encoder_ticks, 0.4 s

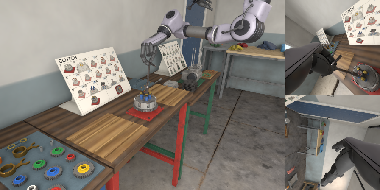R joints 72 -4 16 104 96 -152, 643 -365 508, -59 -67 -45, 68 -71 17, 96, tips 15 -12 123, 26 105 124, 5 106 125, -16 106 122, -40 102 103. L joints 1 9 89 -36 -86 72, 405 456 268, -12 17 -98, -29 -95 -13, 0, tips 15 -41 123, 21 -52 124, 5 -54 125, -12 -43 56, -28 -40 51. Torso joints 768. Base. Camera -246 1052 492, 69 -60 -40, -65 -76 2
2865,2004,2233,3232,3146,322,96,15,-12,123,26,105,124,5,106,125,-16,106,122,-40,102,103,2059,2154,3066,1642,1070,2866,0,15,-41,123,21,-52,124,5,-54,125,-12,-43,56,-28,-40,51,768,0,0,2048

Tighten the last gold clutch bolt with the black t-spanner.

2865,2004,2232,3233,3146,322,96,15,-12,123,26,105,124,5,106,125,-16,106,122,-40,102,103,2125,2134,2986,1607,1040,2820,0,16,-65,111,20,-39,118,5,-38,116,-12,-43,56,-27,-40,51,768,0,0,2048
